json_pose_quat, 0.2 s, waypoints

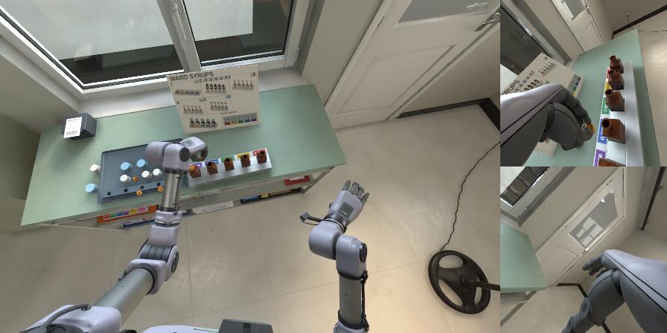R 390 -304 244, 37 -38 -85, 75 -42 52, 96, tips 15 -12 123, 26 105 124, 5 106 125, -16 106 122, -40 102 103. L 527 246 166, 0 0 -100, -84 54 0, 4, tips 15 -36 124, 21 -54 125, 5 -56 125, -12 -43 55, -28 -41 51. Base. Camera 216 6 916, 36 4 -93, 10 -99 0
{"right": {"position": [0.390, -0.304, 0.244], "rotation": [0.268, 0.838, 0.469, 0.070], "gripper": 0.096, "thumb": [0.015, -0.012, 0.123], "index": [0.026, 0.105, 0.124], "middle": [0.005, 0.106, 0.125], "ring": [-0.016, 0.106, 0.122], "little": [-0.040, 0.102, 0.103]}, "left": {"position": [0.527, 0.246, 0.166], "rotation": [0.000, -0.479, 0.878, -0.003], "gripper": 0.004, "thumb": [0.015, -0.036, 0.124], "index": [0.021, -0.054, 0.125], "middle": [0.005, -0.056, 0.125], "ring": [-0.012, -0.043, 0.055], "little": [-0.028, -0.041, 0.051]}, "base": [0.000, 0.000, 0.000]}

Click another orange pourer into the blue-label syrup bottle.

{"right": {"rotation": [0.263, 0.840, 0.470, 0.067]}, "left": {"position": [0.517, 0.219, 0.147], "rotation": [0.042, -0.478, 0.877, -0.020], "gripper": 0.000, "thumb": [0.016, -0.048, 0.120], "index": [0.020, -0.047, 0.122], "middle": [0.005, -0.050, 0.122], "little": [-0.027, -0.040, 0.051]}, "base": [0.000, 0.000, -0.001]}
